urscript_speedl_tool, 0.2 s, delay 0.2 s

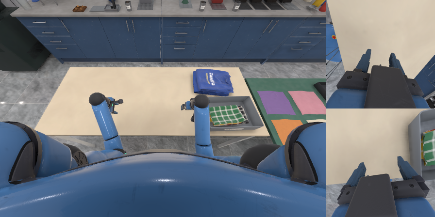R 185 677 364, -2 94 34, 100 2 3, 94. L -345 700 372, 0 96 27, 1 -27 96, 55. Base. Head 0 62. Camera 863, 0 88 47, 100 0 0

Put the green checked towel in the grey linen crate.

halt
